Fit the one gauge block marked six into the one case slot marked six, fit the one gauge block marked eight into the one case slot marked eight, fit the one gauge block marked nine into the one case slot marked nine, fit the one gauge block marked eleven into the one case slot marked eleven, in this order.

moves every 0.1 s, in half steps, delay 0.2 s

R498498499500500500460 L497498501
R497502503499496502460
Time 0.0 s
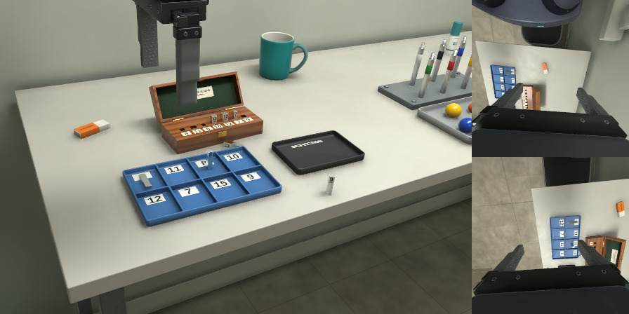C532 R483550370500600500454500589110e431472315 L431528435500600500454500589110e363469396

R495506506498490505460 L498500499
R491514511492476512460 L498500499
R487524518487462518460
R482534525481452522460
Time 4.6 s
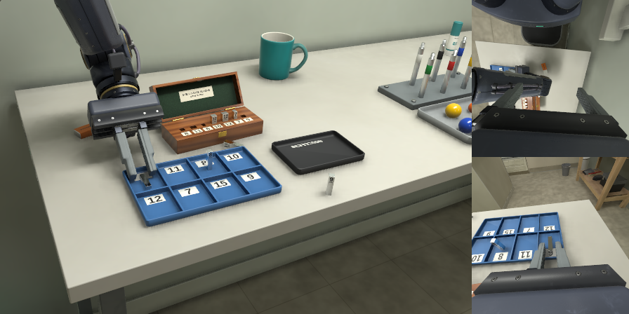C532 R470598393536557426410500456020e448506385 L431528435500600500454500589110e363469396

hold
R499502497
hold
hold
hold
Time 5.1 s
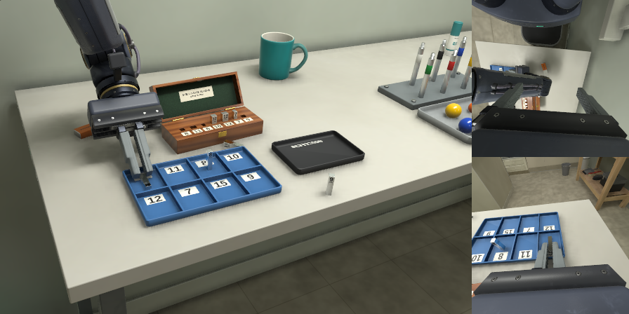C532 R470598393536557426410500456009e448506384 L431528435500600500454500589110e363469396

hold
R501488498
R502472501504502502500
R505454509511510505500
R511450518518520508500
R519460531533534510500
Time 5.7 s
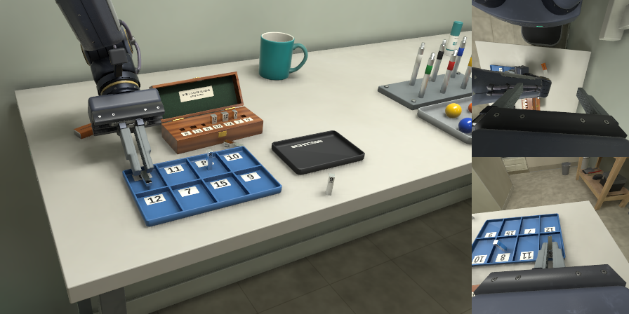C532 R470596393536558427410500456008e448504383 L431528435500600500454500589110e363469396

R527478538543544511500
R529486542549548509500
R529488542552548506500
R529488542555550501500
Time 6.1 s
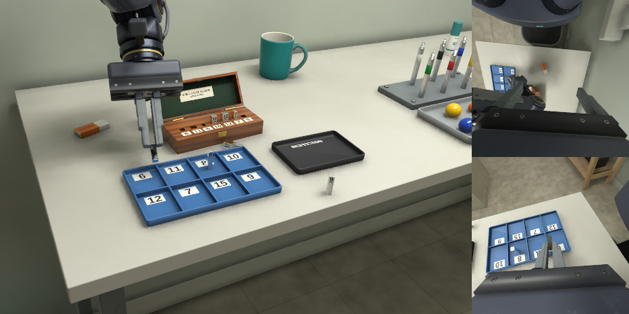C532 R474588399515575436402501478008e452499374 L431528435500600500454500589110e363469396

R529490542554550496500
R527490541555550490500
R523492537553550485500e506470434
R521492536551550479500
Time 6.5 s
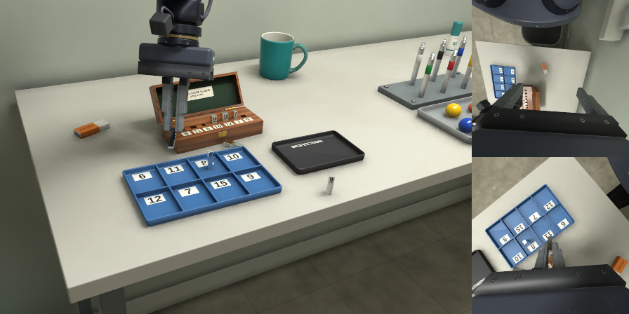C532 R481586409495595468401500515008e458496362 L431528435500600500454500589110e363469396

R518494537550550477500
R516494538546550472500
R515496540544550467500
R511498538539548463500
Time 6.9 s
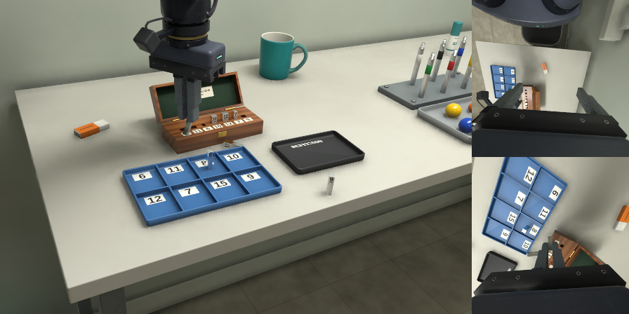C532 R486584417504600506414501550008e457488350 L431528435500600500454500589110e363469396

R509498539534546463500
R505498533526538468500
R502498525519528473500
R501498513510516483500
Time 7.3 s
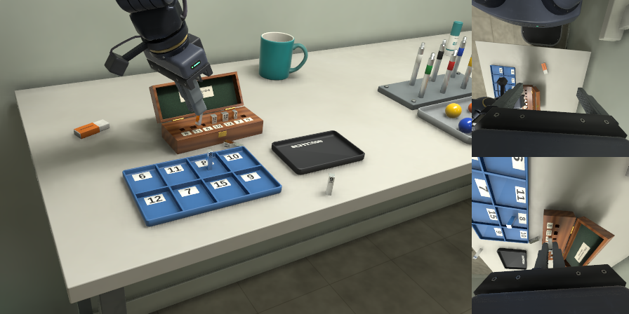C532 R489584425534590527437500578008e444481355 L431528435500600500454500589110e363469396

R500498504
R501502498501502498500
R501508498
hold
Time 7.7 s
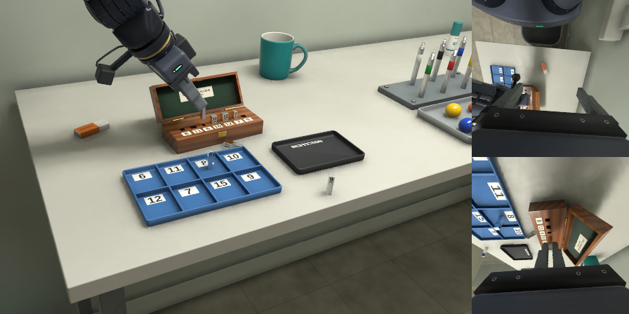C532 R489584429549582529449500586008e430480366 L431528435500600500454500589110e363469396

hold
hold
hold
hold
hold
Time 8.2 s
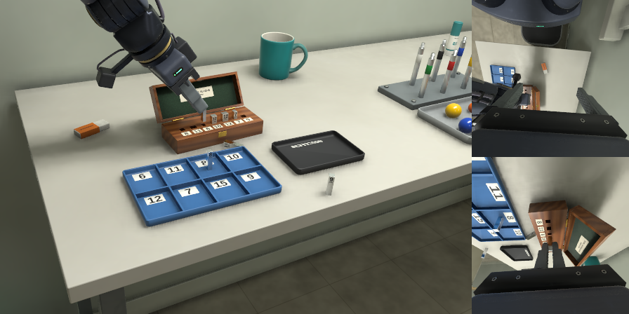C532 R489585429549582529449500586008e430480367 L431528435500600500454500589110e363469396

R498502499
R496506498502500501500
R496506498504500502500
R498504499
R501504498
R501504498
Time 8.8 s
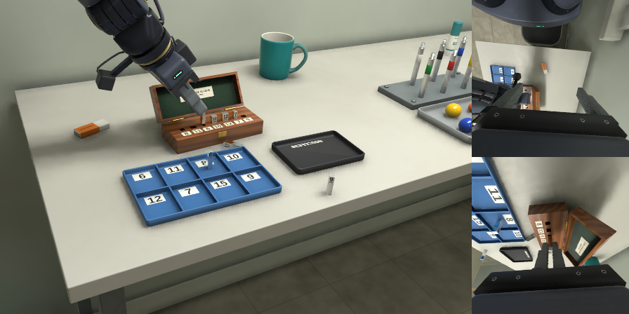C532 R489586429549582530449499586008e430481368 L431528435500600500454500589110e363469396

R498504499
R496504498
R498506499
R498508499
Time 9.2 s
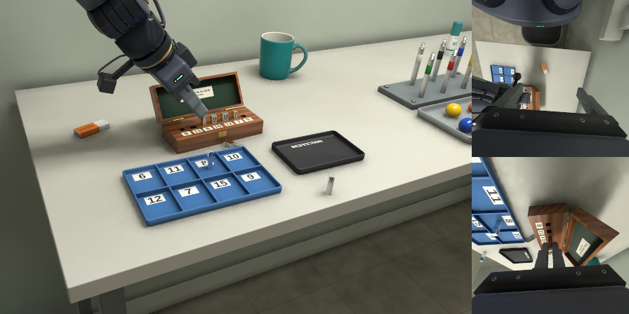C532 R489587429549582531449498586008e430481369 L431528435500600500454500589110e363469396

R498508499
R498508499
R498508499
R498508499
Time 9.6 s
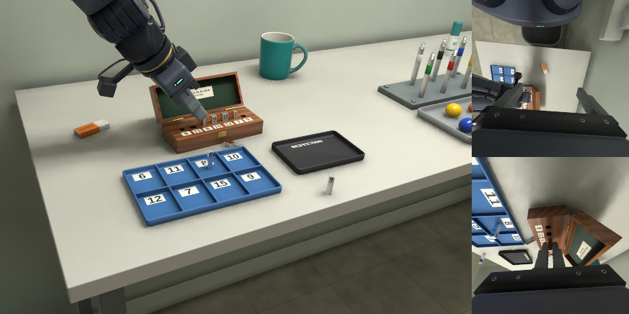C532 R489589429549582530449498586008e429482370 L431528435500600500454500589110e363469396

R498508499
R498508499
R498506499
hold
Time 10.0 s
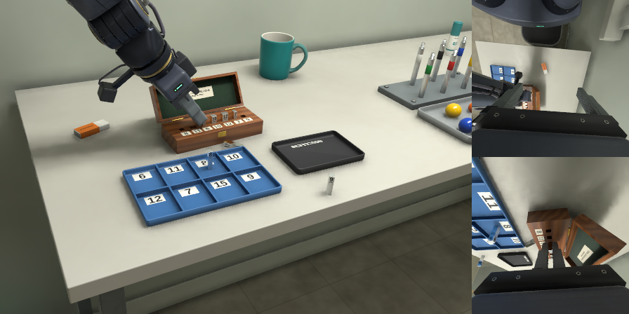C532 R489591429549582530449498586008e428483373 L431528435500600500454500589110e363469396

hold
hold
R498498499500500500518
hold
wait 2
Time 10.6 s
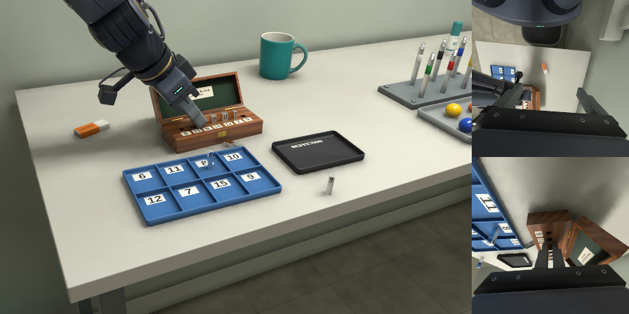C532 R489592429549582530449498586008e428483374 L431528435500600500454500589110e363469396

hold
hold
R499500497
hold
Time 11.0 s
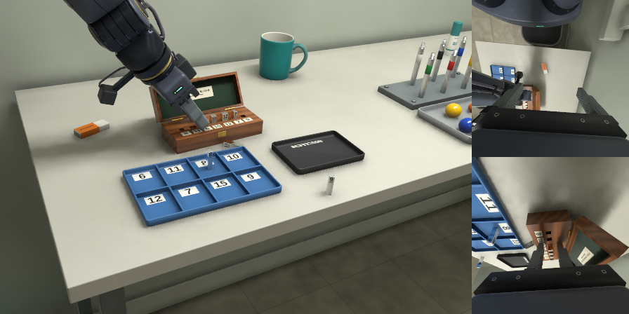C532 R489592429549582530449498586026e428483374 L431528435500600500454500589110e363469396

hold
hold
R498486499496500498500
R498474499495500496500
R500466496493500492500
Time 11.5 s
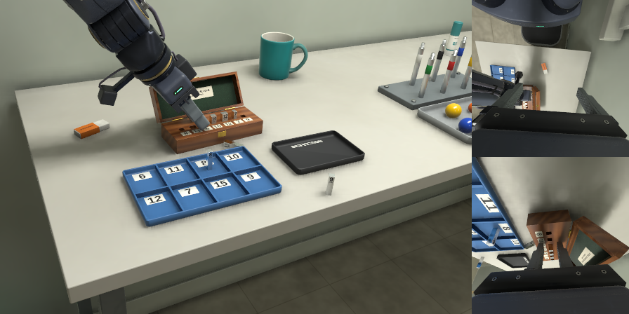C532 R489592429549582530449498586026e428484374 L431528435500600500454500589110e363469396

R500468489485502493500
R503478473479504502500
R508492453476506513500
R514498431473508530500
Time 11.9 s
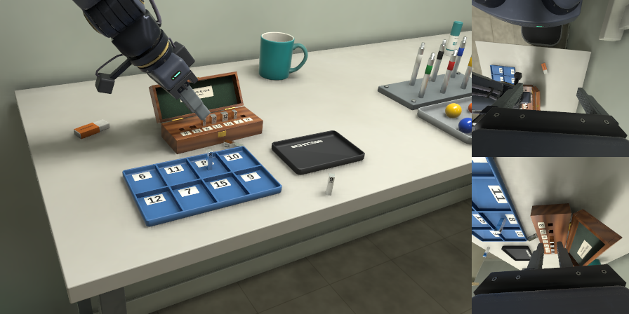C532 R489586428552582525449506586026e427481370 L431528435500600500454500589110e363469396

R514498421472512542500
R512498420478512549500
R510500430486508551500
R507500446494506543500
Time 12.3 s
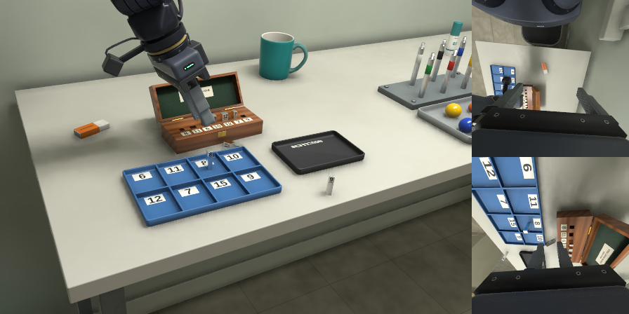C532 R492585415536593505453514587026e441481359 L431528435500600500454500589110e363469396

R505502465500504535500
R501508483503502521500
R499514493504500511500
R498510499503500503500
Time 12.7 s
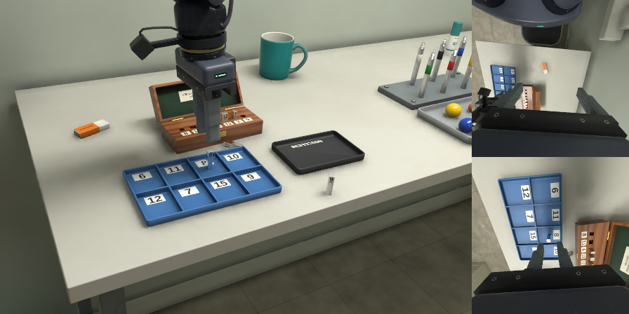C532 R494586404505600498454504588026e453486350 L431528435500600500454500589110e363469396

hold
hold
hold
R498498499500500500500
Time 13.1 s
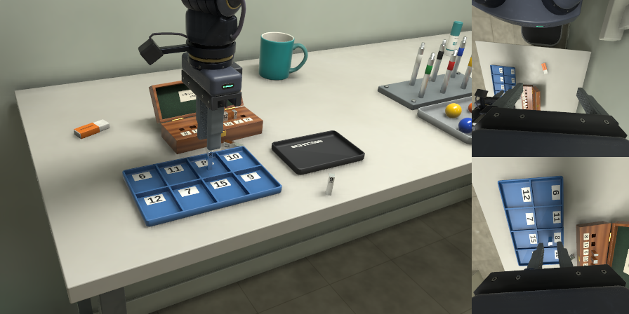C532 R494588403500600500454500589026e455487349 L431528435500600500454500589110e363469396

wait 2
R500504500500504500500
R500510500500508500500
R500520500
R498528499500504500500
R498524499
R498514499
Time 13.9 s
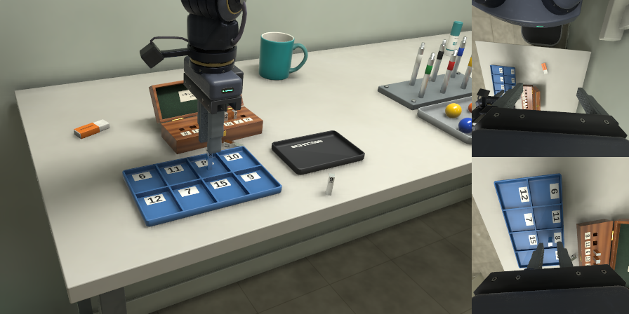C532 R495590403500600500457500590026e456488350 L431528435500600500454500589110e363469396

hold
hold
hold
R497498501500500500474
